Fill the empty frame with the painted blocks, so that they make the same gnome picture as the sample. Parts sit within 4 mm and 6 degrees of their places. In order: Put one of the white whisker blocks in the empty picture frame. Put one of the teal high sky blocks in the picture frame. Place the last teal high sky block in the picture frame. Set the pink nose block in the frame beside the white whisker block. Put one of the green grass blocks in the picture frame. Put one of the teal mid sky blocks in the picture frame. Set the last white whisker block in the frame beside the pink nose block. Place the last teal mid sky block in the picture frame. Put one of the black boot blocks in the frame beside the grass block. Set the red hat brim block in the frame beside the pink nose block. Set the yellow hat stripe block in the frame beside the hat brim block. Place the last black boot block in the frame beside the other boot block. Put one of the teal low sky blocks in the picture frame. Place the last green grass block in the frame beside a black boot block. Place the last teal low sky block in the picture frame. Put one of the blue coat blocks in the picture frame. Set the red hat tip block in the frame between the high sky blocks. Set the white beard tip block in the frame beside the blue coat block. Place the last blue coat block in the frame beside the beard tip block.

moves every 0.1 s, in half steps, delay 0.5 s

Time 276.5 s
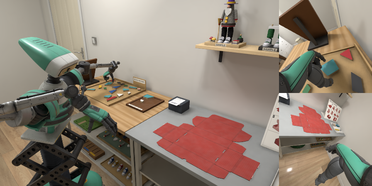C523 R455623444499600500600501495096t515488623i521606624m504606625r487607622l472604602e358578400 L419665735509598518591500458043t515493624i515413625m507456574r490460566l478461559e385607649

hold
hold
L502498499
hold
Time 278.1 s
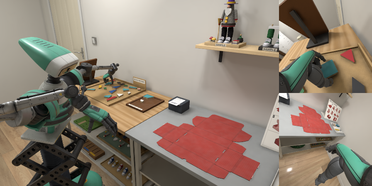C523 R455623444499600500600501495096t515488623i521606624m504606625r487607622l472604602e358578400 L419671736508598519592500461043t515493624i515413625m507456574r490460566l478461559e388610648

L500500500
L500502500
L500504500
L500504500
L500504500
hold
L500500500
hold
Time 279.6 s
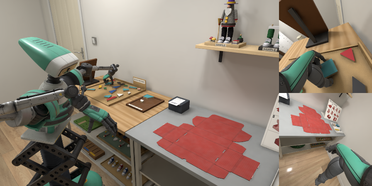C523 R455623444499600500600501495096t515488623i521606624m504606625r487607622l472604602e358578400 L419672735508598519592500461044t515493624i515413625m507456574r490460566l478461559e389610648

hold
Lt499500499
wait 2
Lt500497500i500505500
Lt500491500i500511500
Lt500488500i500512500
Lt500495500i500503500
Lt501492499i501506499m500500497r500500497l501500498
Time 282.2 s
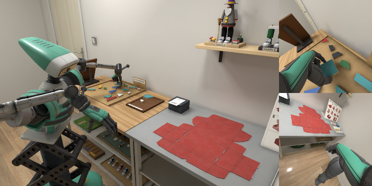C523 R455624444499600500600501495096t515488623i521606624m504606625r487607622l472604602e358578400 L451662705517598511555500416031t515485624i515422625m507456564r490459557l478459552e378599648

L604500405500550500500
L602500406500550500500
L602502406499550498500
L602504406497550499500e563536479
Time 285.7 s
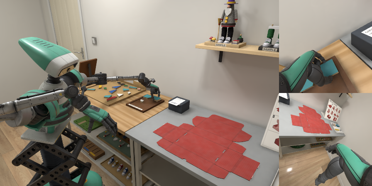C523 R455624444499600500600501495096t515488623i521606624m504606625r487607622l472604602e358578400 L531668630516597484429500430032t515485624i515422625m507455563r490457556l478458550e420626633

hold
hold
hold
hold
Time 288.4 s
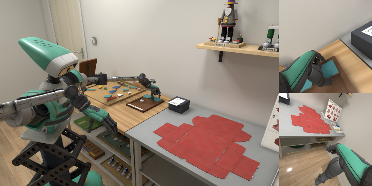C523 R455623444499600500600501495096t515488623i521606624m504606625r487607622l472604602e358578400 L531669630516597484429500430039t515490624i515417625m507456573r490461563l479460558e421626632

L500460500
hold
L500494500
hold
hold
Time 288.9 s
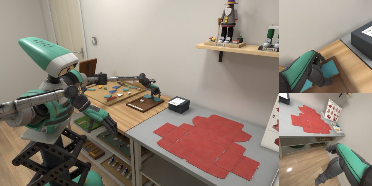C523 R455624444499600500600501495096t515488623i521606624m504606625r487607622l472604602e358578400 L531667630516597484429500430039t515490624i515417625m507456574r490460565l478461560e421626632

Lt500502500i500497500
Lt500508500i500491500
Lt500513500i500486500
Lt500517499i500486500
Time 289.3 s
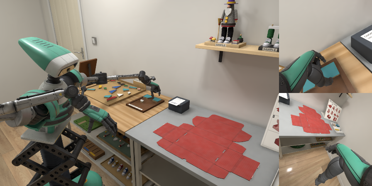C523 R455624444499600500600501495096t515488623i521606624m504606625r487607622l472604602e358578400 L531663630516597484429500430039t515490624i515417625m507456574r490460566l479461560e421625633

Lt500515498i500486498
hold
hold
hold
hold
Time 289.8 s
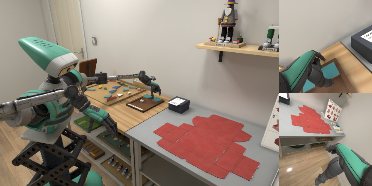C523 R455623444499600500600501495096t515488623i521606624m504606625r487607622l472604602e358578400 L531663630516597484429500430055t515500625i515405626m507456574r490460566l479461560e421625633

hold
hold
L485492519503508505500
L469484540505518509500
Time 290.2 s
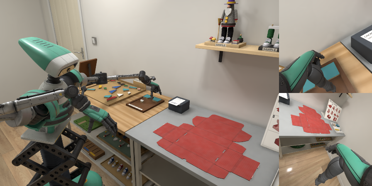C523 R455623444499600500600501495096t515488623i521606624m504606625r487607622l472604602e358578400 L531663630516597484429500430071t515512623i515396624m507456574r490460566l479461560e421625633

L449478571507528514500e459470534
L434480587508534516500
L427484600510536515500
L425492601510532515500
L424498602509528513500
L423500600507522510500
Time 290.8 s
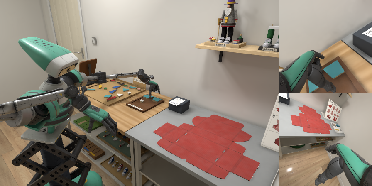C523 R455624444499600500600501495096t515488623i521606624m504606625r487607622l472604602e358578400 L526661638509599486422498438071t515512623i515396624m507456574r490460566l479461560e417622636

L423504600506518508500
L423508600505514506500
L425514596504510504500
L431518589504506503500
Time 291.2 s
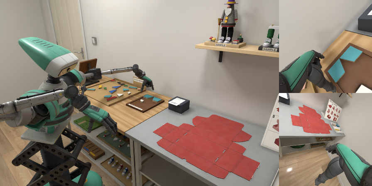C523 R455623444499600500600501495096t515488623i521606624m504606625r487607622l472604602e358578400 L512659655498600491411494454071t515512623i515396624m507456574r490460566l479461560e409618642

L448516566
L468512543
L485506519
hold
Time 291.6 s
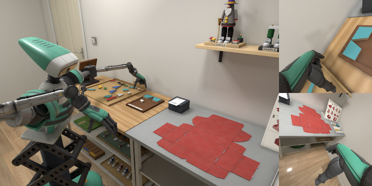C523 R455623444499600500600501495096t515488623i521606624m504606625r487607622l472604602e358578400 L497660676492600496407491465071t515512623i515396624m507456574r490460566l479461560e398613646

hold
L500500500
hold
hold
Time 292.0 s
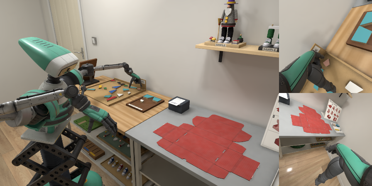C523 R455623444499600500600501495096t515488623i521606624m504606625r487607622l472604602e358578400 L487663688491600498406491466071t515512623i515396624m507456574r490460566l479461560e393611647

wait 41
L487500488
L478502478
L483510488
L501518506497500499500
L516516519
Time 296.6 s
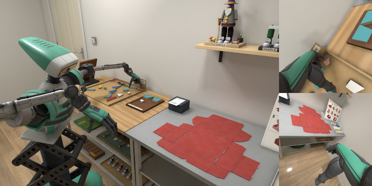C523 R455623444499600500600501495096t515488623i521606624m504606625r487607622l472604602e358578400 L487664688491600498406491466071t515512623i515396624m507456574r490460566l479461560e392610648

L519510520
L511510512
L503514505
L500514500
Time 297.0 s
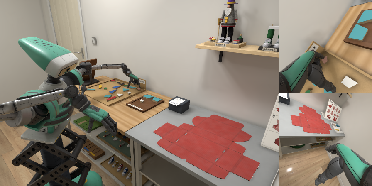C523 R454623444499600500600501495096t515488623i521606624m504606625r487607622l472604602e358578400 L484665686491600498406491466071t515512623i515396624m507456574r490460566l479461560e388607648

L500510500
L497506499
L492502497
L489498496
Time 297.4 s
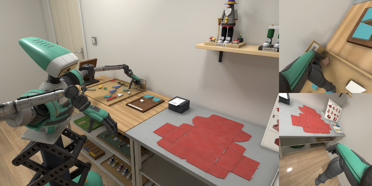C523 R455624444499600500600501495096t515488623i521606624m504606625r487607622l472604602e358578400 L487668689491600496406491466071t515512623i515396624m507456574r490460566l479461560e393611647

L487498496
L487498496
L487498496
L487498496
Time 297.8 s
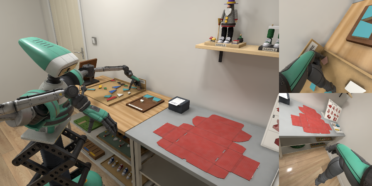C523 R455624444499600500600501495096t515488623i521606624m504606625r487607622l472604602e358578400 L487670689491600497406491466071t515512623i515396624m507456574r490460566l479461560e393611647

L487498496
L487500496
L487500496
hold
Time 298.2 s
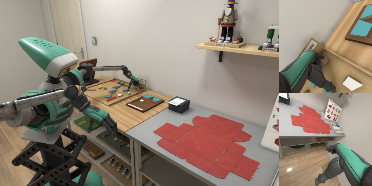C523 R455623444499600500600501495096t515488623i521606624m504606625r487607622l472604602e358578400 L484670688491600497406491466071t515512623i515396624m507456574r490460566l479461560e390609648

L499494498
L503478501
L503464501
L501470502
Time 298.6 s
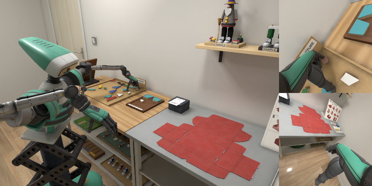C523 R455623444499600500600501495096t515488623i521606624m504606625r487607622l472604602e358578400 L482670687491600497406491466071t515512623i515396624m507456574r490460566l479461560e387607648

hold
hold
hold
hold
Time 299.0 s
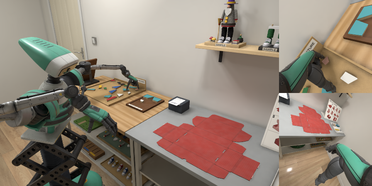C523 R455624444499600500600501495096t515488623i521606624m504606625r487607622l472604602e358578400 L482666687491600497406491466071t515512623i515396624m507456574r490460566l479461560e386606648

hold
L504500500503498501500t500491502i500503501
L509500500507496501500t500485502i500509501
L512500501509494500500t500483501i500512501
L512500501509494500500t500488500i500510500
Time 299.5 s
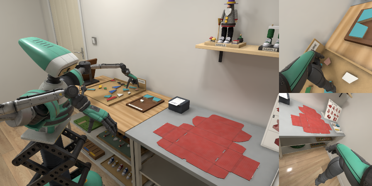C523 R455623444499600500600501495096t515488623i521606624m504606625r487607622l472604602e358578400 L482665687491600497406491466071t515512623i515396624m507456574r490460566l479461560e386606648

L511500499507494501500t500490500
L511500499507494501500t500488500i500506499
L512500501509494500500t500487500i500510500
L512500501509494500500i500511500
L512500501509494500500t500498500i500511500
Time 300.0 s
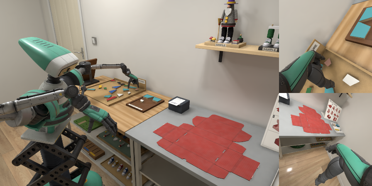C523 R455623444499600500600501495096t515488623i521606624m504606625r487607622l472604602e358578400 L483665687491600500407492464053t515499625i515405627m507456574r490460566l479461560e387606648

L511500499509494500500t500499500i500505500
L511500499509494500500t500502500i500501500
L509500500509492500500t500496499i500505499m500500499r500500499l500500499
L510500502509492500500t500499500i500502500m499500500r499500500l501500500
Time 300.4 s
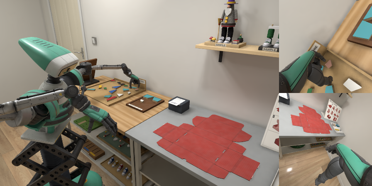C523 R455623444499600500600501495096t515488623i521606624m504606625r487607622l472604602e358578400 L485665688491599505409493459034t515485625i515415626m507456574r490460566l479461560e388608648

L510500502509494500500t500497500i500504500r500500499
L512502501507494501500t500501500i500499500m500500501r500500501
L511502499506494499500
L506500499504496500500t500501500i500499500
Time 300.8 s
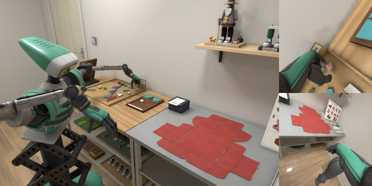C523 R455623444499600500600501495096t515488623i521606624m504606625r487607622l472604602e358578400 L488665688490599511411496455026t515482625i515424626m507456574r490460566l479461560e390609648

hold
hold
hold
L496514502502504499500
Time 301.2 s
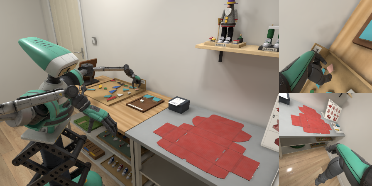C523 R455623444499600500600501495096t515488623i521606624m504606625r487607622l472604602e358578400 L490665688490598516413499451022t515479624i515427625m506456574r490460566l479461560e392611648

L495526503502508499500
L495530503
L498522501
L500514500
